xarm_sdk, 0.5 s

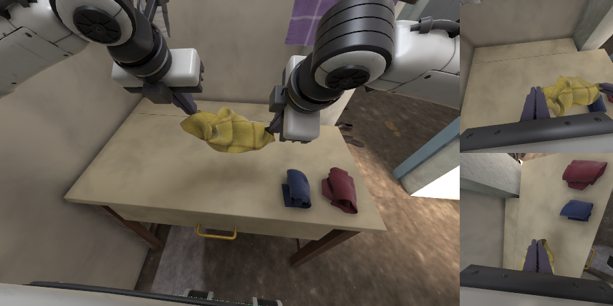R 483 -71 1013, 54 6 -84, -84 1 -54, 2. L 491 137 1046, 55 -6 -83, -1 -100 7, 2. Base. Head 6 49. Camera 148 8 1286, 66 7 -75, 10 -100 0
right.set_servo_cartesian([482.6, -70.6, 1012.9, -147.0, 3.2, -88.3])
right.set_gripper_position(15)
left.set_servo_cartesian([490.8, 137.0, 1045.9, 175.4, -33.1, 2.0])
left.set_gripper_position(14)
base.move(0.0, 0.0, 0.0)
head.move(5.7, 48.7)

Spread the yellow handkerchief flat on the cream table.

right.set_servo_cartesian([478.1, -71.5, 1049.3, -141.8, 3.0, -87.9])
right.set_gripper_position(34)
left.set_servo_cartesian([484.9, 135.3, 1083.7, 174.9, -38.1, 2.8])
left.set_gripper_position(6)
base.move(0.1, 0.0, 0.0)
